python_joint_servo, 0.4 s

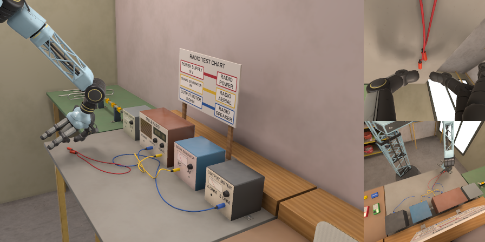R joints -27 80 -35 83 -97 -64 -39, 752 172 53, -11 47 -88, -97 15 20, 22, tips 0 -24 158, 30 124 157, 0 22 160, -30 125 157. Torso joints 745. Camera -293 -934 680, 83 44 -34, 48 -88 3
arm.servo_j([-0.465, 1.389, -0.615, 1.442, -1.688, -1.112, -0.678])
arm.gripper.move(0.022)
arm.move_thumb(0.000, -0.024, 0.158)
arm.move_index(0.030, 0.124, 0.157)
arm.move_middle(0.000, 0.022, 0.160)
arm.move_ring(-0.030, 0.125, 0.157)
torso.move(0.745)

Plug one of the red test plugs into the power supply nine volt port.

arm.servo_j([-0.461, 1.413, -0.607, 1.418, -1.679, -1.103, -0.674])
arm.move_thumb(0.000, -0.024, 0.157)
